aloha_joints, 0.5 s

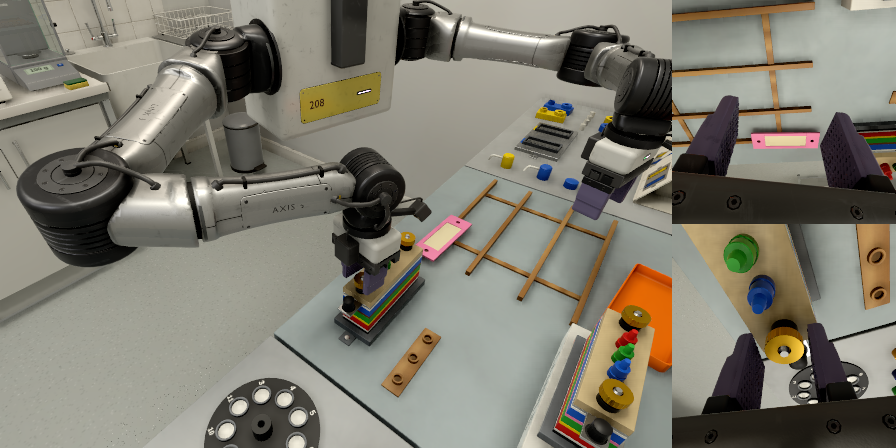R joints 80 49 -92 126 80 -87 163, 407 -191 978, 0 -1 -100, 100 7 0, 38. L joints 87 33 -81 91 87 -98 58, 569 153 1079, 0 0 -100, 0 -100 0, 68. Torso joints 366. Base. Camera 733 -476 1418, -64 46 -62, 58 81 0
[1.516, 0.568, -1.409, 1.587, 1.526, -1.707, 1.011, 0.72, 1.403, 0.862, -1.601, 2.195, 1.389, -1.514, 2.837, 0.40, 0.366, 0.000, 0.000, 0.000]

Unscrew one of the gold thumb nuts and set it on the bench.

[1.515, 0.568, -1.409, 1.587, 1.526, -1.707, 1.011, 0.72, 1.402, 0.862, -1.602, 2.195, 1.387, -1.513, 2.838, 0.00, 0.366, 0.000, 0.000, 0.000]
